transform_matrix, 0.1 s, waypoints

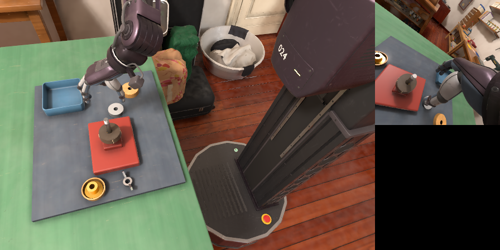R 508 -110 169, 0 0 -100, 97 -26 0, 67, tips 12 0 104, 20 79 106, 6 79 105, -9 34 55, -18 33 49. Base. Camera 473 302 653, -24 -50 -83, -95 28 10
matrix: 0.261 0.965 0.000 0.508 0.965 -0.261 0.001 -0.110 0.001 0.000 -1.000 0.169; gripper: 0.067; thumb: 0.012 0.000 0.104; index: 0.020 0.079 0.106; middle: 0.006 0.079 0.105; ring: -0.009 0.034 0.055; little: -0.018 0.033 0.049
base: 0.000 0.000 0.000

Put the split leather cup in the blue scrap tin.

matrix: 0.262 0.965 0.000 0.514 0.965 -0.262 0.001 -0.072 0.001 0.000 -1.000 0.156; thumb: 0.012 -0.001 0.104; index: 0.020 0.079 0.105; middle: 0.006 0.080 0.105
